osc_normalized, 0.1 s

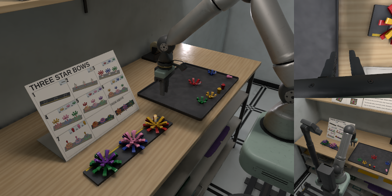R 536 56 898, 0 0 -100, -10 99 0, 24. Camera 50 863 1455, 49 -68 -53, -81 -59 0

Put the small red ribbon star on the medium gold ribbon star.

[0.004, -0.150, 0.001, 0.001, 0.000, 0.020, 0.56]
